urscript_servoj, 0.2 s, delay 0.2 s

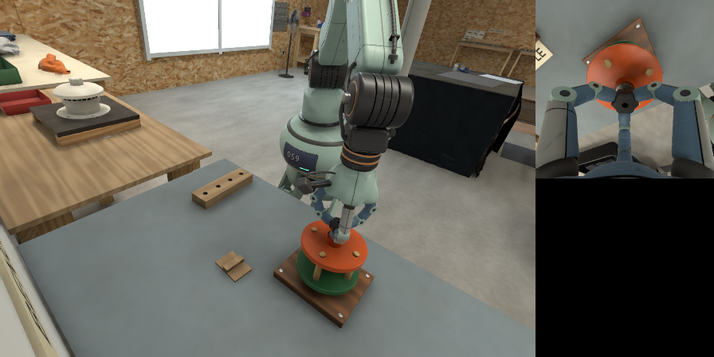R joints -36 36 87 -5 53 -169, 439 332 952, -1 0 -100, -88 -47 1, 27, tips 0 -21 131, 19 10 132, -19 11 131. Torso joints 284. Base. Camera 846 460 1312, -67 -51 -55, -65 76 9
servoj([-0.6333, 0.6199, 1.5112, -0.0859, 0.9200, -2.9461])
rq_move(207)
set_thumb([0.000, -0.021, 0.131])
set_index([0.019, 0.010, 0.132])
set_middle([-0.019, 0.011, 0.131])
set_torso([0.284])
set_base([0.000, 0.000, 0.0000])

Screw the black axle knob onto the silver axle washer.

servoj([-0.6362, 0.6220, 1.5197, -0.0960, 0.9037, -2.7355])
rq_move(234)
set_thumb([0.000, -0.015, 0.128])
set_index([0.009, 0.004, 0.125])
set_middle([-0.009, 0.005, 0.125])
